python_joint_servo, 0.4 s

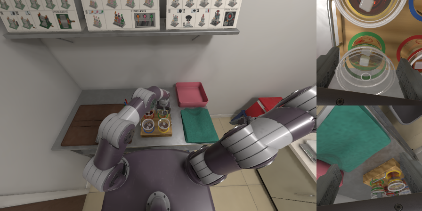R joints 66 23 22 100 23 50 -141, 262 -472 307, 19 31 -93, -85 53 1, 94. L joints -30 49 34 54 -2 40 25, 497 -62 176, 5 0 -100, 13 99 1, 93. Torso joints 901. Base. Camera 16 -7 928, 59 -2 -81, -4 -100 0
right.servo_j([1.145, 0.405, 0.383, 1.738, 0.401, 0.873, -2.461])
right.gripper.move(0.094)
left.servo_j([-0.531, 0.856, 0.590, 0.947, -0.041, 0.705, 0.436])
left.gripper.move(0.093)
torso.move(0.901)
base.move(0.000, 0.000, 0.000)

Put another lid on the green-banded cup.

right.servo_j([1.145, 0.407, 0.383, 1.736, 0.400, 0.875, -2.461])
left.servo_j([-0.535, 0.887, 0.584, 0.926, -0.039, 0.692, 0.434])
left.gripper.move(0.088)
